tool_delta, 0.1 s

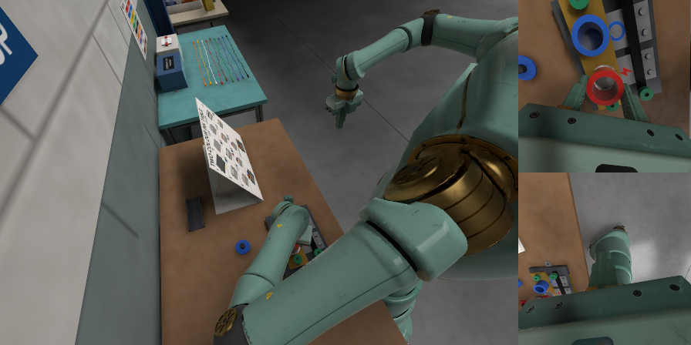R 232 573 692, 0 100 0, 91 0 42, 0. L 32 723 327, 4 98 18, 97 1 -23, 51. Base. Camera 806, -7 76 65, 100 10 0

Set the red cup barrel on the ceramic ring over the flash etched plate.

R500500500 L498500506499500501490 B500500500
